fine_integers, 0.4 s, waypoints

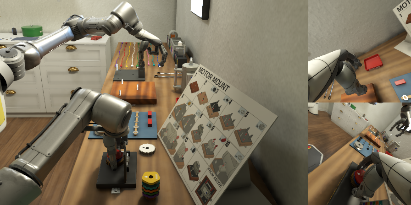R 571 -47 41, -1 3 -100, -16 99 3, 65, tips 12 10 134, 26 91 135, 7 91 135, -11 44 71. L 623 418 205, 2 0 -100, -94 -33 -2, 63, tips 12 -11 134, 26 -90 135, 7 -91 135, -11 -43 71. Base. Camera 774 -746 536, -11 91 -40, 99 13 2
57091,-4669,4064,2516,-31275,-400,6481,1197,1015,13386,2604,9095,13544,667,9136,13546,-1076,4370,7108,62333,41805,20514,-25447,18110,-269,6302,1214,-1117,13377,2569,-9022,13524,719,-9055,13547,-1079,-4349,7126,0,0,0

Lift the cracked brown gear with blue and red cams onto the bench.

57096,-4706,3770,2513,-31285,-409,5674,1297,1565,13386,2604,8545,13544,667,8586,13546,-1078,4357,7055,62351,41798,20502,-25450,18110,-265,6335,1203,-1149,13375,2568,-8999,13523,715,-9130,13550,-1080,-4381,7054,-13,1,-4
